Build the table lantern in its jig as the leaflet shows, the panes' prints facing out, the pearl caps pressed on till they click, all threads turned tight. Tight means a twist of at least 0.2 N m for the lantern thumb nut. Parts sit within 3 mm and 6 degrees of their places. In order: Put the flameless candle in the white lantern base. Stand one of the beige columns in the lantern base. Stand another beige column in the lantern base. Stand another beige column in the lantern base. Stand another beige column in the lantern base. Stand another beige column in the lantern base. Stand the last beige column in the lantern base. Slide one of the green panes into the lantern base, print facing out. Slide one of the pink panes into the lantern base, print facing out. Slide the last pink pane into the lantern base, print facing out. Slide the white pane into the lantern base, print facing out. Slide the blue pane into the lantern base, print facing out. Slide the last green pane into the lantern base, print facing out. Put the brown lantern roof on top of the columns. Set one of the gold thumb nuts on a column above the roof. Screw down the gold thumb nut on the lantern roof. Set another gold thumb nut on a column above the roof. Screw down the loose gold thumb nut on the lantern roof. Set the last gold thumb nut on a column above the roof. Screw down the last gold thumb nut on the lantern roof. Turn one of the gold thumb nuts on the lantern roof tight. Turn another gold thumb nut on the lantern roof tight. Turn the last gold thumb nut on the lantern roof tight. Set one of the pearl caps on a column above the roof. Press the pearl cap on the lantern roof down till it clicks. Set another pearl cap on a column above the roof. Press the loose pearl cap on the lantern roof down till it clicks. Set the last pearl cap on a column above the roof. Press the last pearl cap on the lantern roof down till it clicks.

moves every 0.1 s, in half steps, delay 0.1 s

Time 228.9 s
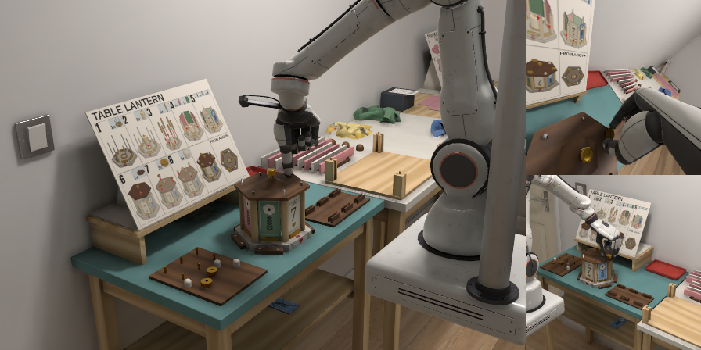C521 R513636628500600499512501599013t520543676i523592677m509563599r486558589l470557579e588516549

Rt485506500i515495500
Rt486509500i514492500
Rt494509500i507492500
Rt502510499i498490499
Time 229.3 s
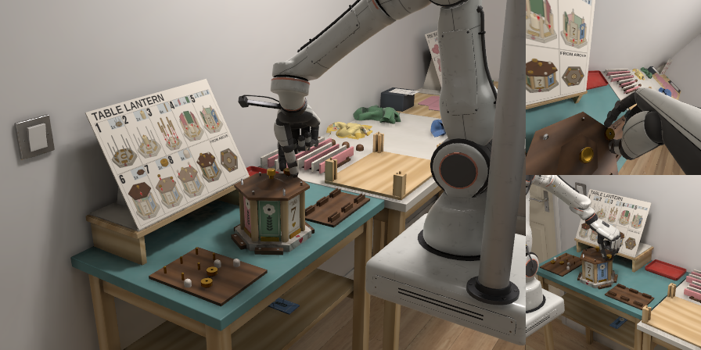C521 R513636628500600499512501599002t503551677i540584678m509563599r486558589l470557580e588516549

Rt508511499i494489498
Rt510507500i494492498
Rt510507499
Rt510506499i495493497
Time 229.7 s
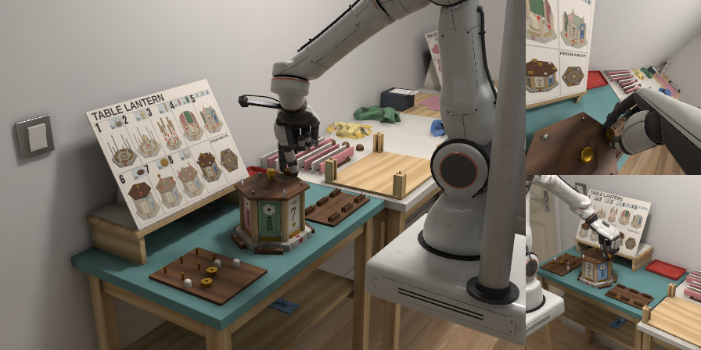C521 R513636628500600499512500599000t506553677i536582678m509563599r486558589l470557580e588516549

Rt511506498i495493497
Rt512507498i494493497
Rt513508497i494492496
Rt513509497i494491496
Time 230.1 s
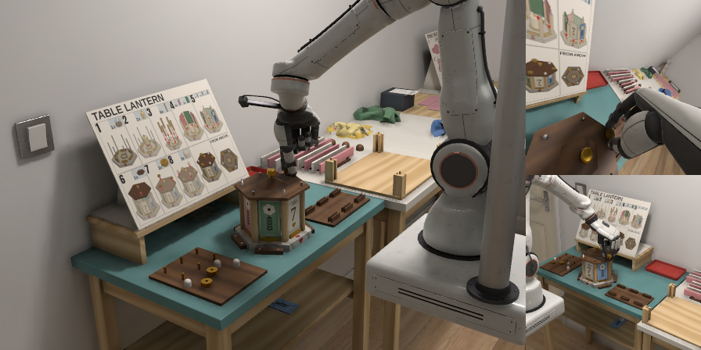C521 R513636628500600500512500599004t512549677i530586678m509563599r486558589l470557580e588516549

Rt511510496i494491496
Rt509511497i495490497
Rt504500500i496500500
Rt502498500i499503500
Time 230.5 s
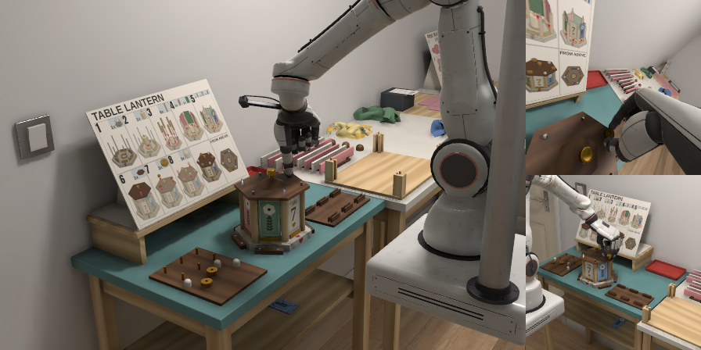C521 R513636628500600499512500599007t520547677i522588678m509563599r486558589l470557580e588516549

Rt501496500i500505500
Rt499497499i502503499
Rt492499500i508501500
Rt485504500i513496500
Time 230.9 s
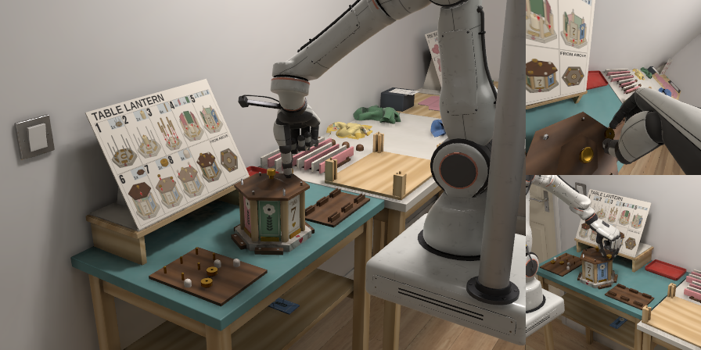C521 R513636628500600499512500599013t518543676i525592677m509563599r486558589l470557580e588516549

Rt484508500i514493500
Rt490509500i509492500
Rt499509499i502491499
Rt507511499i496489498
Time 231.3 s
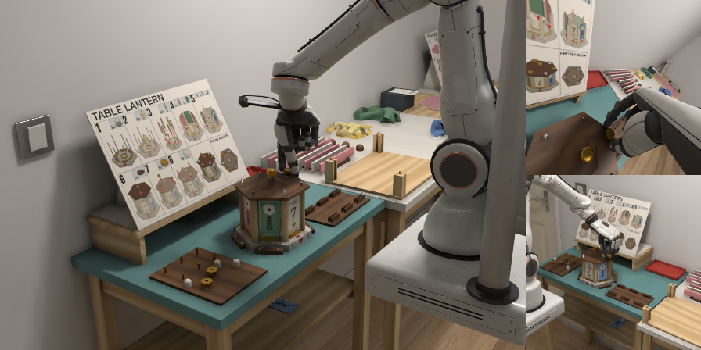C521 R513636628500600499512501599000t503552677i539583678m509563599r486558589l470557580e588516549

Rt509511498i494489497
Rt509506500i495493498
Rt510505499i496494497
Rt511505499i496494497
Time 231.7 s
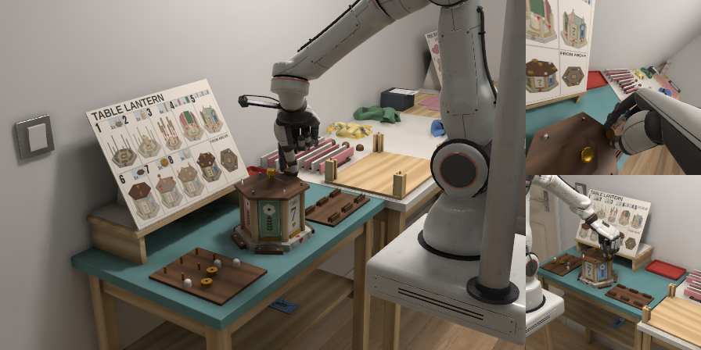C521 R513636628500600499512500599000t506554677i535581678m509563599r486558589l470557580e588516549

Rt512506498i495494497
Rt512506498i493494497
Rt513507497i493493497
Rt512509497i493492497
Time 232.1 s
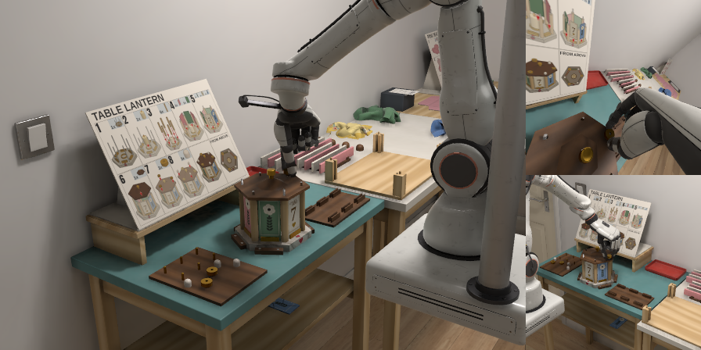C521 R513636628500600499512501599003t512549677i530585678m509563599r486558589l470557580e588516549

Rt511510497i495491497
Rt510512497
Rt504499500i498502500
Rt502497500i499504500
